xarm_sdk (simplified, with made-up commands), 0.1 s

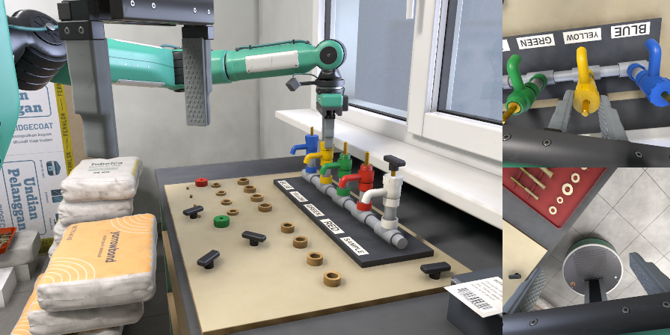R 558 -38 344, 0 0 -100, 0 -100 0, 110. L 498 716 162, 0 0 -100, -40 92 0, 33. Base. Camera 760 -305 403, -40 87 -28, 91 41 -2
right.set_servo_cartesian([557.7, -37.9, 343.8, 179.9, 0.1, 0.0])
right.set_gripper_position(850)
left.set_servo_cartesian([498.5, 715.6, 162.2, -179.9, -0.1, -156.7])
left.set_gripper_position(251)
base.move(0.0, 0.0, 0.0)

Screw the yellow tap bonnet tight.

right.set_servo_cartesian([557.3, -38.3, 344.0, 179.8, 0.2, 0.0])
left.set_servo_cartesian([498.1, 715.7, 164.7, -179.9, -0.2, -156.7])
left.set_gripper_position(328)
base.move(0.1, 0.1, 0.0)
